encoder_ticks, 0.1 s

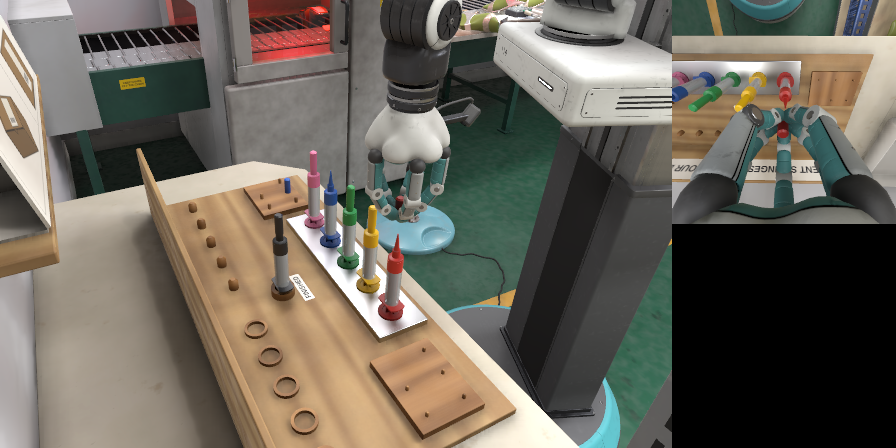R joints -41 27 116 -1 37 -18, 418 306 218, 0 -1 -100, 51 86 -1, 7, tips 0 -12 147, 10 -4 146, 6 9 146, -7 10 146, -12 -3 146. Torso joints 789. Base. Camera 554 879 588, -7 -82 -56, -100 8 1
1586,2359,3368,2039,2468,1842,7,0,-12,147,10,-4,146,6,9,146,-7,10,146,-12,-3,146,789,0,0,2048

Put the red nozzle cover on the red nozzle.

1584,2366,3368,2044,2459,1840,0,0,1,140,-6,1,135,-4,-6,135,4,-6,135,5,2,135,789,0,0,2048
